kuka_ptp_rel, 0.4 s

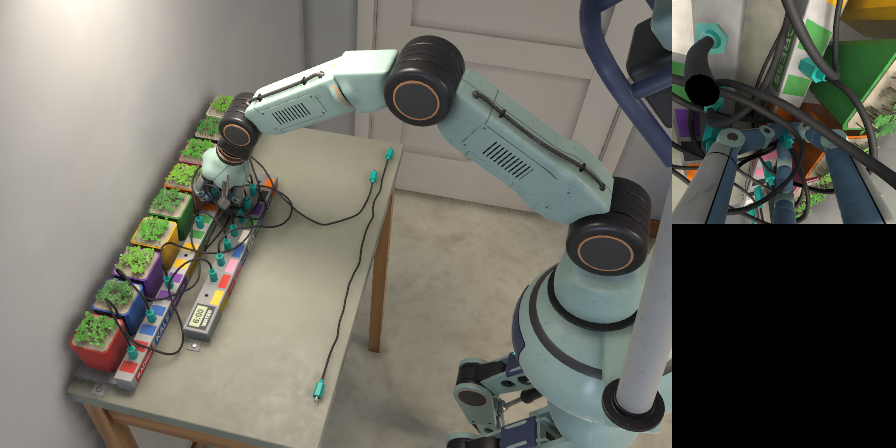R joints 6 43 72 -4 33 11, 686 -93 902, 39 -10 -92, 89 -22 40, 6, tips 0 -10 145, 10 6 145, -10 7 146. Torso joints 250. Base. Camera 214 810 1909, 16 -65 -74, -97 -23 0

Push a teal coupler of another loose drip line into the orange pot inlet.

PTP_REL {A1 0.18, A2 -1.05, A3 0.11, A4 0.72, A5 1.10, A6 -1.22}
GRIP(41.7)
SET_index({index_x -0.7, index_y -0.1, index_z -1.5})
